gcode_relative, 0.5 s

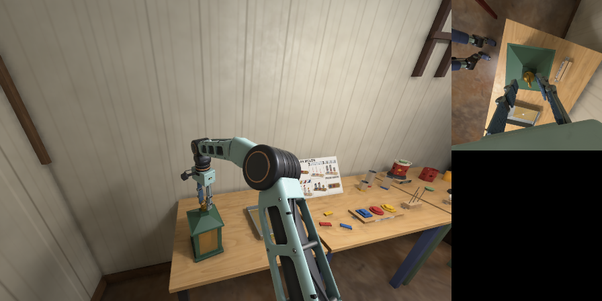R 581 233 290, 0 0 -100, 71 70 0, 48. Base. Camera 13 135 783, 93 0 -37, 0 -100 0

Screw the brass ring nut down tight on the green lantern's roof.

G91 G1 X-1.1 Y1.2 Z0.2
